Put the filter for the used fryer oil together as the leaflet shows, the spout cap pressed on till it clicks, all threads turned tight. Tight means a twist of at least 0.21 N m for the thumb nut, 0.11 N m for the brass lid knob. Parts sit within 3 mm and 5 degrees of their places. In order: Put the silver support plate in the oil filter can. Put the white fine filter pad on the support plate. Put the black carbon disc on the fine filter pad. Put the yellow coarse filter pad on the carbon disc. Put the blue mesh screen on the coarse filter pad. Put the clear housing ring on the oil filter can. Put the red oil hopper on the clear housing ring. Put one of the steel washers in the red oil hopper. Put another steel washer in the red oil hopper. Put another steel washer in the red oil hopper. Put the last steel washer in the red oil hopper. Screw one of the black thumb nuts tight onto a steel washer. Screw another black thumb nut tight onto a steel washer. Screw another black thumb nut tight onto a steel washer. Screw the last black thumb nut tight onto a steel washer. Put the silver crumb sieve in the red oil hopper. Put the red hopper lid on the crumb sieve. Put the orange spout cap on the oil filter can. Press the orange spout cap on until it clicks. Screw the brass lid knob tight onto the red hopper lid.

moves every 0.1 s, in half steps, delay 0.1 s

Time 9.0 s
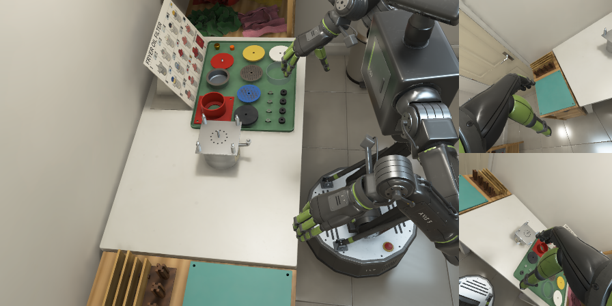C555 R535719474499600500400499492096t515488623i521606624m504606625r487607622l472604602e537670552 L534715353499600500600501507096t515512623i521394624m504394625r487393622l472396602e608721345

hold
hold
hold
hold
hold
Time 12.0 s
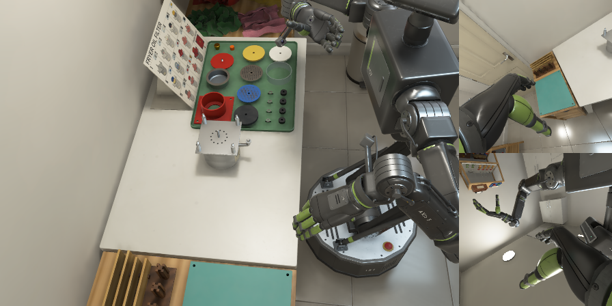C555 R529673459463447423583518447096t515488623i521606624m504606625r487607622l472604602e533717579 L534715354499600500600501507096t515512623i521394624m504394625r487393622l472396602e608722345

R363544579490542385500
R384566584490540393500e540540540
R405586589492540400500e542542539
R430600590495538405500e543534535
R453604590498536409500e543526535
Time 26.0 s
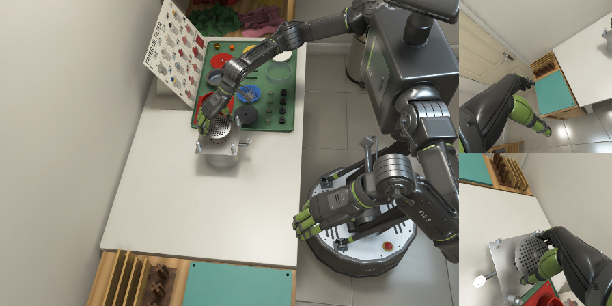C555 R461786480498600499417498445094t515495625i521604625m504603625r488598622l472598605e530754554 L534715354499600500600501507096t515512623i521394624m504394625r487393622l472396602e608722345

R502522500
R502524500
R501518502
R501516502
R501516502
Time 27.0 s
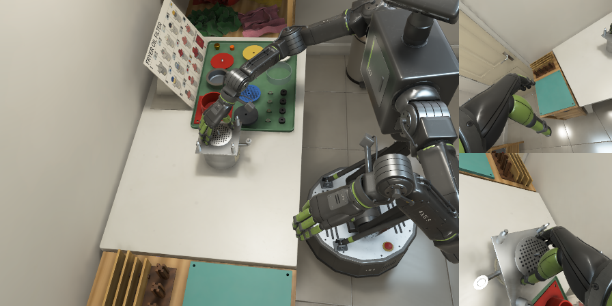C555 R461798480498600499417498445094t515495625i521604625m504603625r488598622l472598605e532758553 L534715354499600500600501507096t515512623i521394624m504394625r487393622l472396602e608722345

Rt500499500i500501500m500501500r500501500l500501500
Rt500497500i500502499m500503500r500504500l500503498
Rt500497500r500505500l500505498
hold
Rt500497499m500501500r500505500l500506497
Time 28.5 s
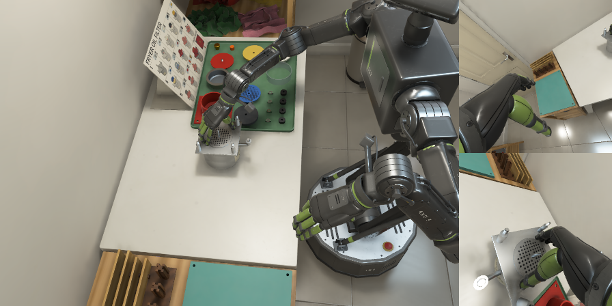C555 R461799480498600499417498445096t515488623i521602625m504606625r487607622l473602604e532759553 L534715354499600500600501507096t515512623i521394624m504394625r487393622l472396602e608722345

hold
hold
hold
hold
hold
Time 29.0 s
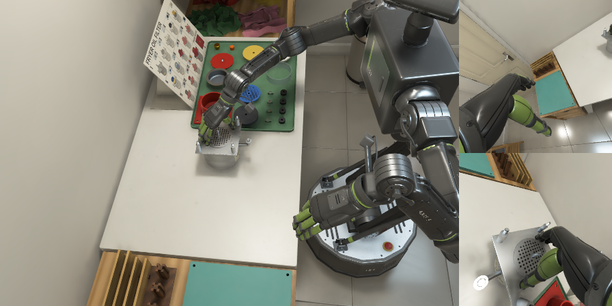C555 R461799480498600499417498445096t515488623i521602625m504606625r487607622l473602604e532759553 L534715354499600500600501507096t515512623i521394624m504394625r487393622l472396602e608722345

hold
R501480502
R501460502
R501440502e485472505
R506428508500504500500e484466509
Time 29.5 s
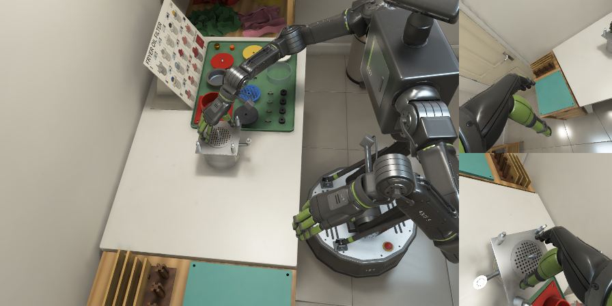C555 R461794480498600499417498445096t515488623i521602625m504606625r487607622l473602604e531758553 L534715354499600500600501507096t515512623i521394624m504394625r487393622l472396602e608722345

R518426537500514500500
R533436569500522500500
R545464597500526500500
R552492611499528498500
R555514617500528498500
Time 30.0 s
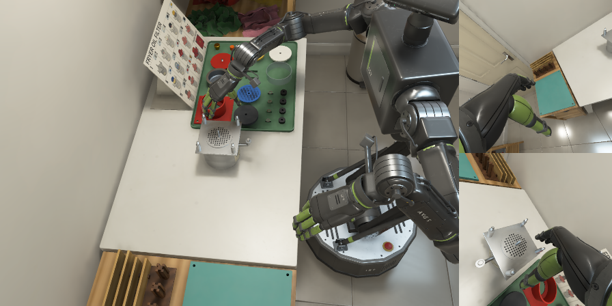C555 R469779496498600499409498460096t515488623i521602625m504606625r487607622l473602604e533752565 L534715354499600500600501507096t515512623i521394624m504394625r487393622l472396602e608722345

R554522613500528498500
R554526611500528498500
R554526611500528500500
R554528611500526500500e582472581
R552526611500526498500
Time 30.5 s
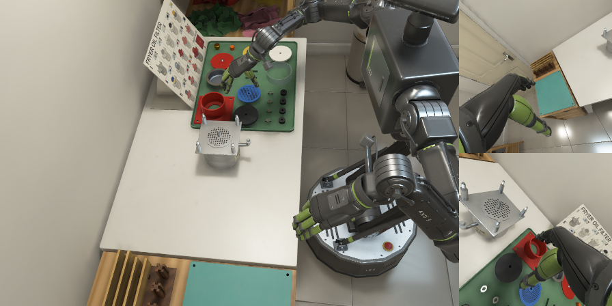C555 R483786527498600499401498486096t515488623i521602625m504606625r487607622l473602604e553753589 L534715354499600500600501507096t515512623i521394624m504394625r487393622l472396602e608722345

R552526613500528498500
R552526613500528498500
R552526611502528499500
R553526609502528500500
R552526611500528500500
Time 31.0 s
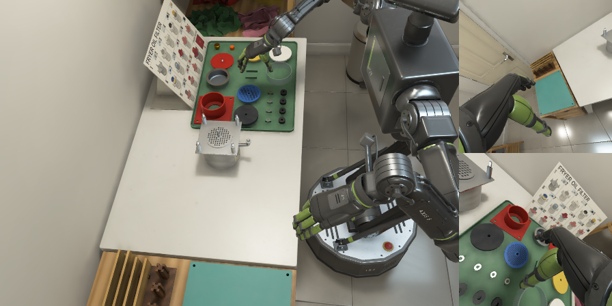C555 R497793558498600500401498512096t515488623i521602625m504606625r487607622l473602604e576739607 L534715354499600500600501507096t515512623i521394624m504394625r487393622l472396602e608722345

R552524611500528500500
R552524611500526500500
R552526611500528498500
R552528611500528498500
R549530608500528500500
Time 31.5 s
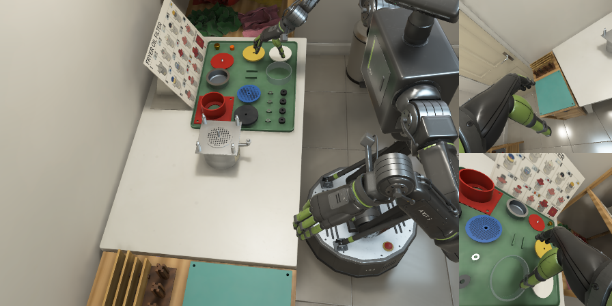C555 R511801588499600500407499537096t515488623i521602625m504606625r487607622l473602604e590713612 L534715354499600500600501507096t515512623i521394624m504394625r487393622l472396602e608722345

R545534599500526500500
R540540583500524500500
R529544562502518500500
R518542537502514500500
R507528516500508500500
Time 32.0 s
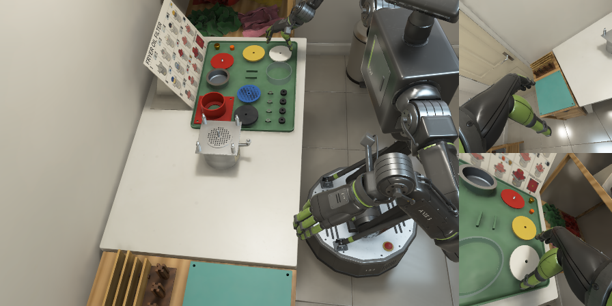C555 R522812610498600501417498556096t515488623i521602625m504606625r487607622l473602604e592707612 L534715354499600500600501507096t515512623i521394624m504394625r487393622l472396602e608722345

R501514504500504500500
R500504500
hold
R500500500
hold
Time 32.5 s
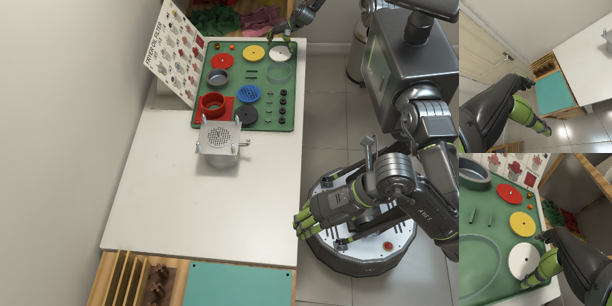C555 R522815612498600501419498558096t515488623i521602625m504606625r487607622l473602604e592710612 L534715354499600500600501507096t515512623i521394624m504394625r487393622l472396602e608722345

hold
hold
hold
hold
R500500498
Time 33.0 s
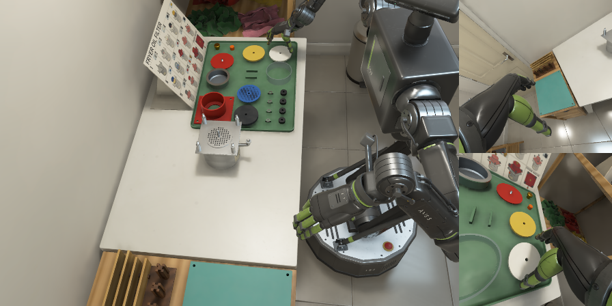C555 R522815612498600501419498558096t515488623i521602625m504606625r487607622l473602604e592710612 L534715354499600500600501507096t515512623i521394624m504394625r487393622l472396602e608722345

hold
hold
hold
hold
hold
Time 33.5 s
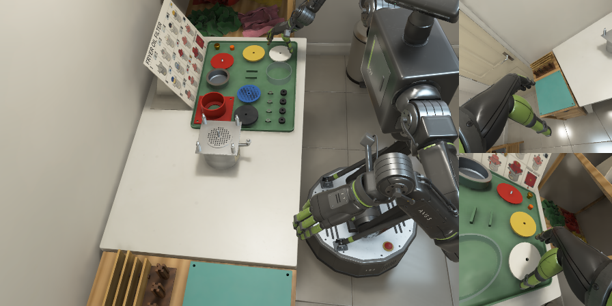C555 R522815611498600501419498558096t515488623i521602625m504606625r487607622l473602604e592710612 L534715354499600500600501507096t515512623i521394624m504394625r487393622l472396602e608722345

hold
hold
hold
hold
hold
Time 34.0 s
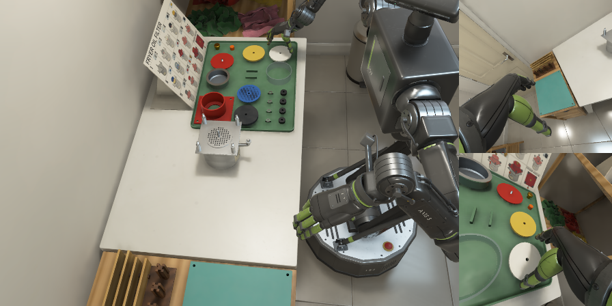C555 R522815611498600501419498558096t515488623i521602625m504606625r487607622l473602604e592710612 L534715354499600500600501507096t515512623i521394624m504394625r487393622l472396602e608722345

hold
hold
hold
hold
hold
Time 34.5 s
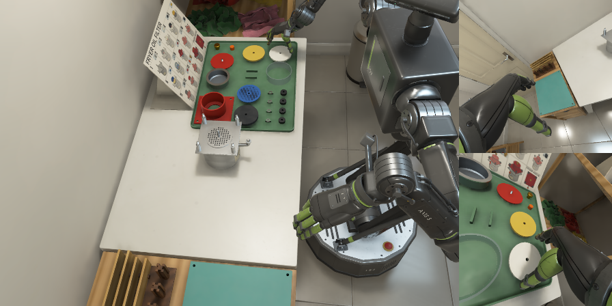C555 R522815611498600501419498558096t515488623i521602625m504606625r487607622l473602604e592710612 L534715354499600500600501507096t515512623i521394624m504394625r487393622l472396602e608722345

hold
hold
hold
hold
hold
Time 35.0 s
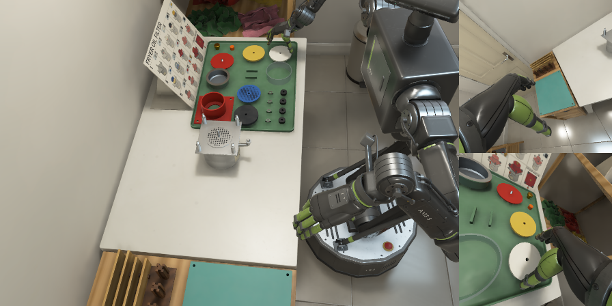C555 R522815611498600501419498558096t515488623i521602625m504606625r487607622l473602604e592710612 L534715354499600500600501507096t515512623i521394624m504394625r487393622l472396602e608722345

hold
hold
hold
hold
hold
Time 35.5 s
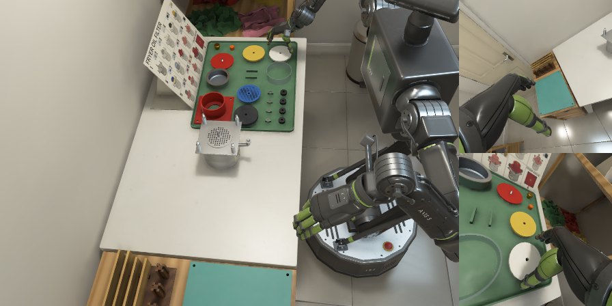C555 R522815611498600501419498558096t515488623i521602625m504606625r487607622l473602604e592710612 L534715354499600500600501507096t515512623i521394624m504394625r487393622l472396602e608722345

hold
hold
hold
hold
hold
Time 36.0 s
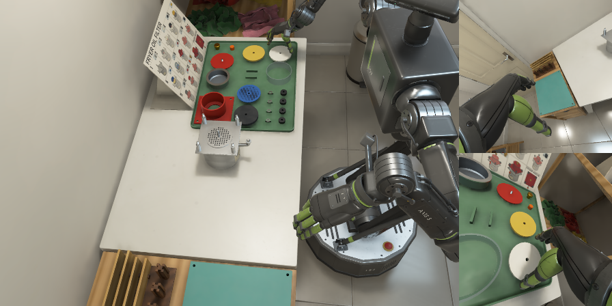C555 R522815611498600501419498558096t515488623i521602625m504606625r487607622l473602604e592710612 L534715354499600500600501507096t515512623i521394624m504394625r487393622l472396602e608722345

hold
hold
hold
hold
hold
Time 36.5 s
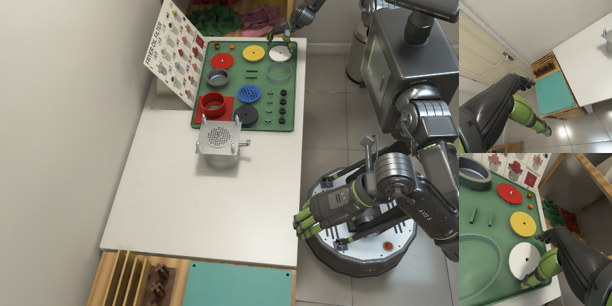C555 R522815611498600501419498558096t515488623i521602625m504606625r487607622l473602604e592710612 L534715354499600500600501507096t515512623i521394624m504394625r487393622l472396602e608722345

hold
hold
hold
hold
hold
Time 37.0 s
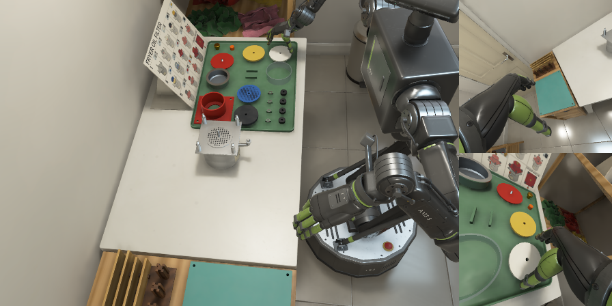C555 R522815611498600501419498558096t515488623i521602625m504606625r487607622l473602604e592710612 L534715354499600500600501507096t515512623i521394624m504394625r487393622l472396602e608722345

hold
hold
hold
hold
hold
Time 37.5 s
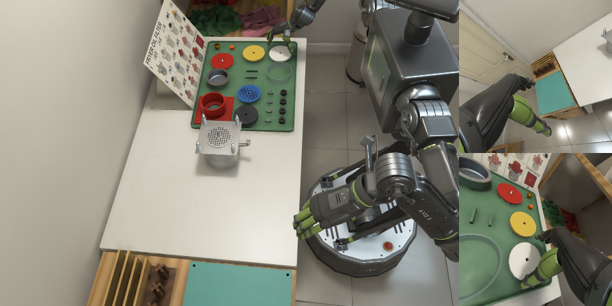C555 R522815611498600501419498558096t515488623i521602625m504606625r487607622l473602604e592710612 L534715354499600500600501507096t515512623i521394624m504394625r487393622l472396602e608722345

hold
hold
hold
hold
hold
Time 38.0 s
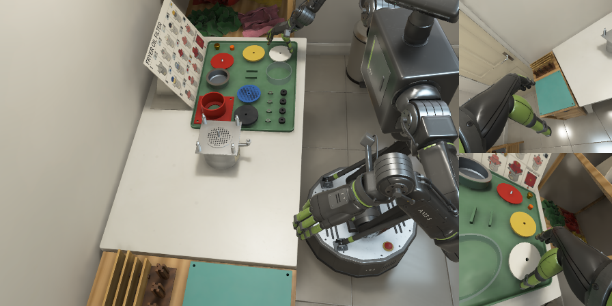C555 R522815611498600501419498558096t515488623i521602625m504606625r487607622l473602604e592710612 L534715354499600500600501507096t515512623i521394624m504394625r487393622l472396602e608722345

hold
hold
hold
hold
hold
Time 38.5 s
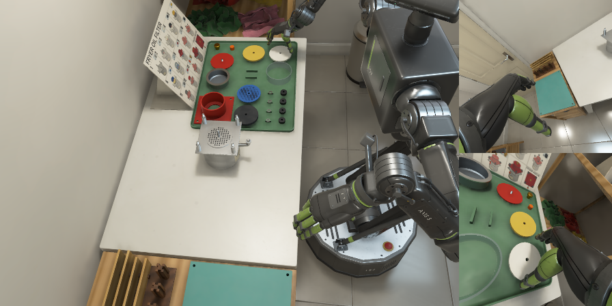C555 R522815611498600501419498558096t515488623i521602625m504606625r487607622l473602604e592710612 L534715354499600500600501507096t515512623i521394624m504394625r487393622l472396602e608722345

hold
hold
hold
hold
hold
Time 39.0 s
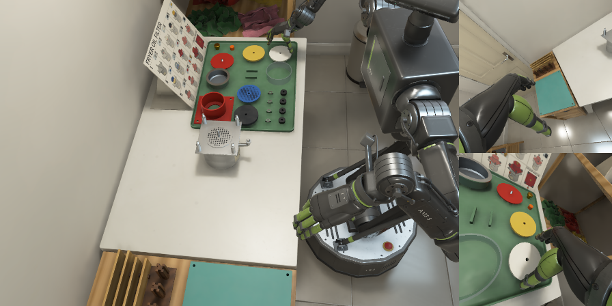C555 R522815611498600501419498558096t515488623i521602625m504606625r487607622l473602604e592710612 L534715354499600500600501507096t515512623i521394624m504394625r487393622l472396602e608722345

hold
hold
hold
hold
hold
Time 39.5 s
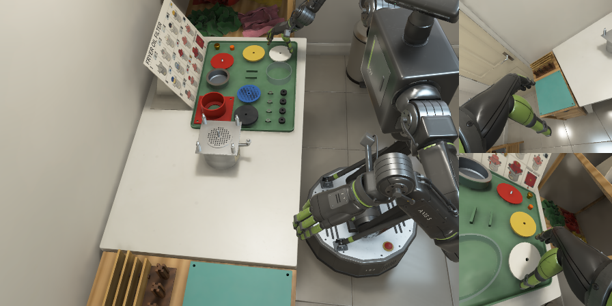C555 R522815611498600501419498558096t515488623i521602625m504606625r487607622l473602604e592710612 L534715354499600500600501507096t515512623i521394624m504394625r487393622l472396602e608722345

hold
hold
hold
hold
hold
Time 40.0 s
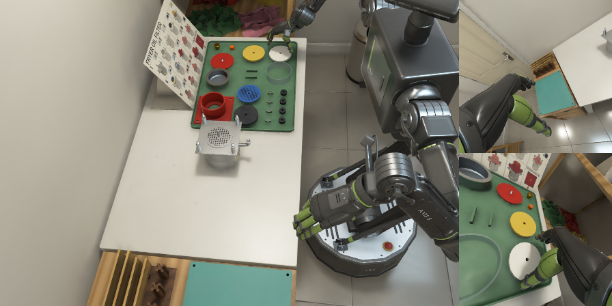C555 R522815611498600501419498558096t515488623i521602625m504606625r487607622l473602604e592710612 L534715354499600500600501507096t515512623i521394624m504394625r487393622l472396602e608722345

hold
hold
hold
hold
hold
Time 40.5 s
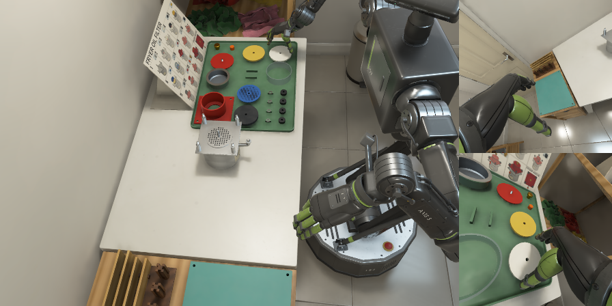C555 R522815611498600501419498558096t515488623i521602625m504606625r487607622l473602604e592710612 L534715354499600500600501507096t515512623i521394624m504394625r487393622l472396602e608722345

hold
hold
hold
hold
hold
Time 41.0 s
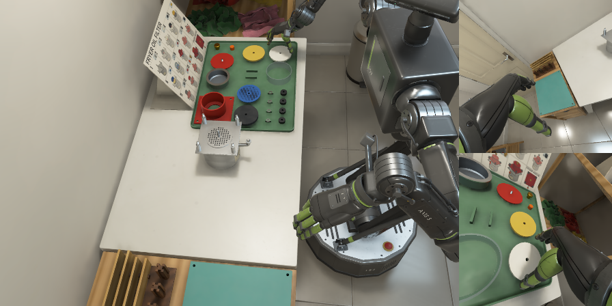C555 R522815611498600501419498558096t515488623i521602625m504606625r487607622l473602604e592710612 L534715354499600500600501507096t515512623i521394624m504394625r487393622l472396602e608722345

hold
hold
hold
hold
hold
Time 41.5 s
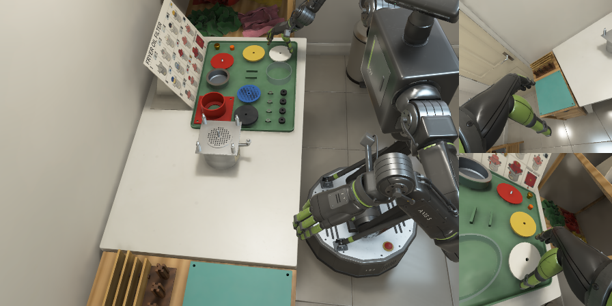C555 R522815611498600501419498558096t515488623i521602625m504606625r487607622l473602604e592710612 L534715354499600500600501507096t515512623i521394624m504394625r487393622l472396602e608722345

hold
hold
hold
hold
hold
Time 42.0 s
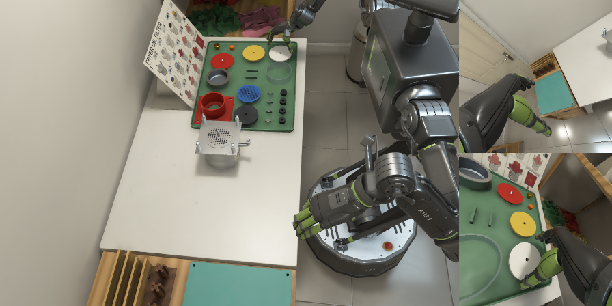C555 R522815611498600501419498558096t515488623i521602625m504606625r487607622l473602604e592710612 L534715354499600500600501507096t515512623i521394624m504394625r487393622l472396602e608722345

hold
hold
hold
hold
hold
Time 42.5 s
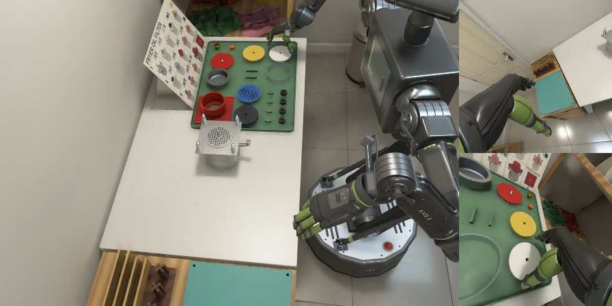C555 R522815611498600501419498558096t515488623i521602625m504606625r487607622l473602604e592710612 L534715354499600500600501507096t515512623i521394624m504394625r487393622l472396602e608722345

hold
hold
hold
hold
hold
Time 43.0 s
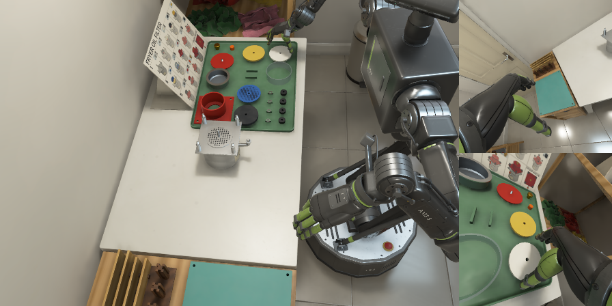C555 R522815611498600501419498558096t515488623i521602625m504606625r487607622l473602604e592710612 L534715354499600500600501507096t515512623i521394624m504394625r487393622l472396602e608722345

hold
hold
hold
hold
hold
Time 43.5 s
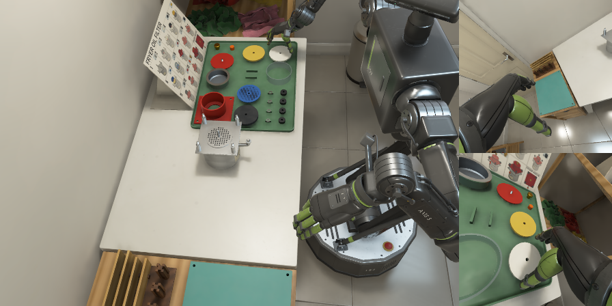C555 R522815611498600501419498558096t515488623i521602625m504606625r487607622l473602604e592710612 L534715354499600500600501507096t515512623i521394624m504394625r487393622l472396602e608722345

hold
hold
hold
hold
hold
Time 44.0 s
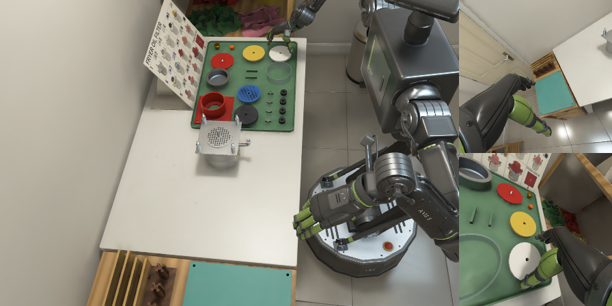C555 R522815611498600501419498558096t515488623i521602625m504606625r487607622l473602604e592710612 L534715354499600500600501507096t515512623i521394624m504394625r487393622l472396602e608722345

hold
hold
hold
hold
hold
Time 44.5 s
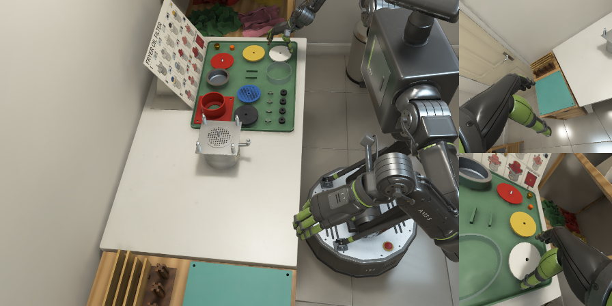C555 R522815611498600501419498558096t515488623i521602625m504606625r487607622l473602604e592710612 L534715354499600500600501507096t515512623i521394624m504394625r487393622l472396602e608722345

hold
hold
hold
hold
hold
